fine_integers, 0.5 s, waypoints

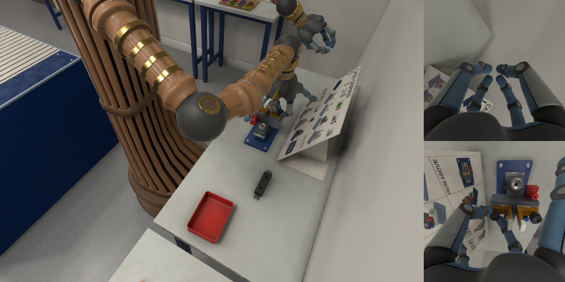R 594 37 160, 12 10 -99, -65 76 0, 19, tips 0 -18 178, 143 0 160, 0 21 179, -140 0 163. L 674 459 238, 75 27 -60, -11 95 29, 19, tips 0 19 179, 20 0 179, 0 -19 179, -19 0 179. Base. Camera 654 -721 845, -27 57 -78, 90 43 0
59362,3675,15988,-10361,28115,806,1941,0,-1843,17791,14272,-4,16015,5,2058,17874,-13979,-2,16302,67405,45945,23823,359,22491,3945,1926,0,1949,17895,2013,-17,17924,5,-1937,17901,-1935,-20,17926,0,0,0

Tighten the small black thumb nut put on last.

59348,3763,16043,2320,29740,-223,357,0,-1063,17326,12744,-3,17055,-6,424,17006,-12863,-1,17114,67400,45949,23825,360,22491,3948,1927,0,2028,17882,1987,70,17922,6,-1980,17918,-1942,-18,17924,-4,-2,0
